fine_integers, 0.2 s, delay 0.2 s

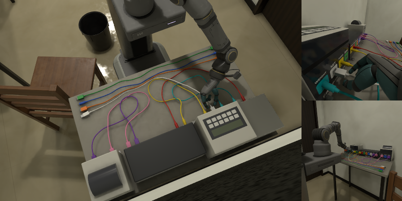R 595 114 51, 67 -1 -74, -1 -100 0, 11, tips 12 23 104, 12 56 105, 6 36 60. Base. Camera 815 -197 974, -34 8 -94, 37 93 -5
59549,11367,5068,29282,-87,11230,1057,1186,2300,10414,1249,5648,10505,563,3586,6044,0,0,0

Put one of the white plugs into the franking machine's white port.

59464,11074,5135,29281,-87,11215,513,1294,2699,10414,1349,5248,10505,539,3589,6158,5,-2,0
